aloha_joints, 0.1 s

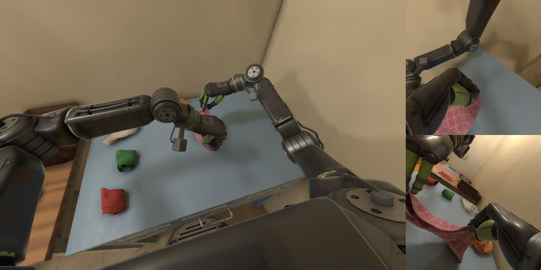R joints 46 33 -23 81 99 -81 -56, 531 -148 973, 7 43 -90, 16 88 44, 0, tips 14 42 124, 22 52 126, 4 48 126, -13 47 122, -27 49 110. L joints 84 16 -86 108 89 -51 -6, 337 -128 974, -2 -11 -99, 10 99 -11, 0, tips 12 -44 124, 22 -51 126, 4 -51 127, -13 -47 122, -28 -48 109. Torso joints 412. Base. Head -15 52. Camera 96 -21 1374, 59 -16 -79, -26 -97 0
[1.466, 0.285, -1.502, 1.882, 1.560, -0.885, -0.104, 0.00, 0.012, -0.044, 0.124, 0.022, -0.051, 0.126, 0.004, -0.051, 0.127, -0.013, -0.047, 0.122, -0.028, -0.048, 0.109, 0.801, 0.575, -0.404, 1.417, 1.721, -1.413, -0.981, 0.00, 0.014, 0.042, 0.124, 0.022, 0.052, 0.126, 0.004, 0.048, 0.126, -0.013, 0.047, 0.122, -0.027, 0.049, 0.110, 0.412, 0.000, 0.000, 0.000, -0.263, 0.909]

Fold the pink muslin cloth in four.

[1.468, 0.346, -1.447, 1.893, 1.662, -0.917, -0.212, 0.00, 0.022, -0.084, 0.098, 0.017, -0.023, 0.110, 0.005, -0.035, 0.117, -0.013, -0.047, 0.122, -0.028, -0.048, 0.109, 0.758, 0.636, -0.360, 1.543, 1.678, -1.323, -0.829, 0.00, 0.022, 0.085, 0.097, 0.018, 0.025, 0.112, 0.005, 0.035, 0.118, -0.013, 0.047, 0.122, -0.028, 0.049, 0.109, 0.412, 0.000, 0.000, 0.000, -0.265, 0.909]
